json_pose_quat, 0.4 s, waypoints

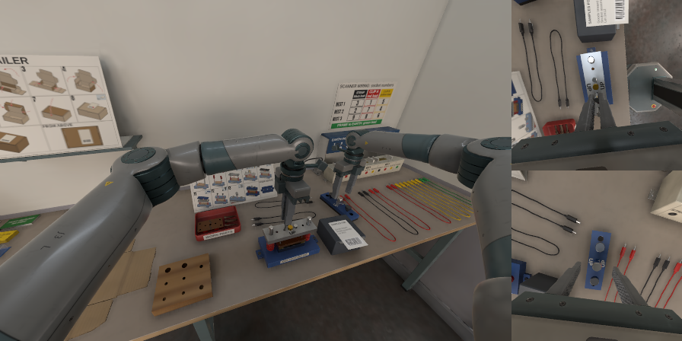R 659 -555 891, 0 0 -100, 18 -98 0, 76. L 515 -219 955, 0 0 -100, -100 -5 0, 11. Base. Camera 144 -25 1376, 84 -20 -50, -24 -97 0
{"right": {"position": [0.659, -0.555, 0.891], "rotation": [0.000, 0.996, 0.089, 0.001], "gripper": 0.076}, "left": {"position": [0.515, -0.219, 0.955], "rotation": [0.001, 0.726, -0.688, 0.000], "gripper": 0.011}, "base": [0.000, 0.000, 0.000]}

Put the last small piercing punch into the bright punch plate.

{"right": {"position": [0.659, -0.556, 0.891]}, "left": {"position": [0.516, -0.220, 0.943], "gripper": 0.000}}
